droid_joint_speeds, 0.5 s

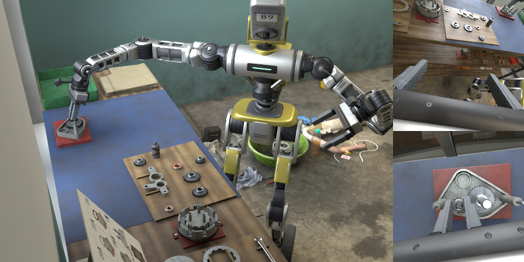R joints 57 93 -60 63 -93 68 16, 348 -733 955, 25 -25 -94, -70 -72 1, 21. L joints 23 54 10 112 -72 93 -26, 397 256 1070, 24 -78 -57, -91 -39 16, 110. Torso joints 398. Base. Camera 1705 242 1864, -81 -26 -53, -30 95 -2

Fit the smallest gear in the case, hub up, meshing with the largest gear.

[-0.13, -0.03, -0.14, -0.03, 0.11, -0.25, 0.01, 1.00, 0.00, 0.00, 0.00, 0.00, 0.00, 0.00, 0.00, 0.00, 0.000, 0.000, 0.000, 0.000]
